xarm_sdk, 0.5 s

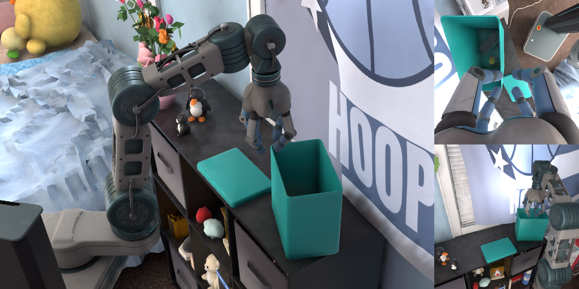R 258 -448 262, 1 -1 -100, 39 92 0, 34, tips 0 -24 157, 28 0 157, 0 29 157, -29 0 158. Camera -782 -682 1051, 76 26 -60, 27 -96 -7
arm.set_servo_cartesian([257.5, -448.3, 262.2, -179.8, 0.4, 157.3])
arm.set_gripper_position(179)
arm.move_thumb(0.0, -24.0, 157.4)
arm.move_index(28.3, 0.0, 157.5)
arm.move_middle(0.0, 28.8, 157.2)
arm.move_ring(-28.7, 0.0, 157.7)

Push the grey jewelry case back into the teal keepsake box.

arm.set_servo_cartesian([249.2, -428.0, 268.2, -180.3, 0.0, 157.3])
arm.set_gripper_position(180)
arm.move_thumb(0.0, -23.5, 157.5)
arm.move_index(28.1, 0.0, 157.5)
arm.move_middle(0.0, 29.2, 157.4)
arm.move_ring(-28.9, 0.0, 157.6)
